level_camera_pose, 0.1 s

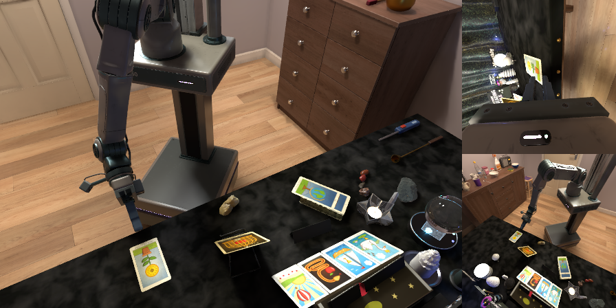R -235 664 421, 40 49 -78, -22 87 43, 13. Camera 692, 0 70 72, 100 0 0
R441666355540549422478587543013

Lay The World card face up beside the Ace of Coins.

R443661356540551424476586545020
